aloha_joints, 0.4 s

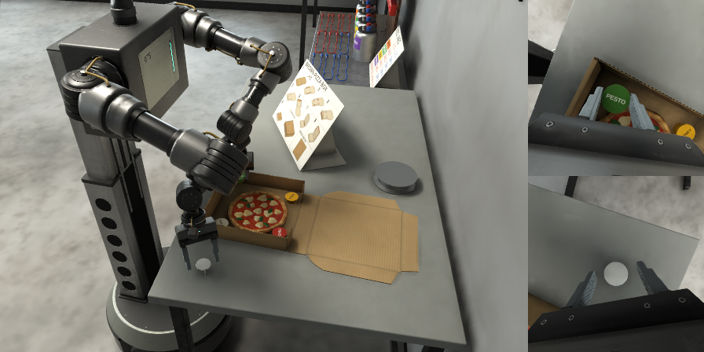R joints 81 16 -144 127 -70 -45 80, 330 -294 46, 20 -27 -94, -81 -59 0, 72. L joints 83 -11 -127 105 -72 -2 131, 324 83 70, -9 33 -94, 97 25 0, 46. Torso joints 844. Base. Camera 716 -1053 1022, -20 76 -62, 97 25 0
[1.455, -0.193, -2.217, 1.830, -1.261, -0.034, 2.278, 0.42, 1.411, 0.275, -2.506, 2.225, -1.219, -0.777, 1.403, 0.65, 0.844, 0.000, 0.000, 0.000]

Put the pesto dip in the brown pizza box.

[1.357, -0.206, -2.286, 1.705, -1.219, -0.092, 2.202, 0.38, 1.341, 0.300, -2.460, 2.160, -1.248, -0.805, 1.359, 0.65, 0.844, 0.000, 0.000, 0.000]
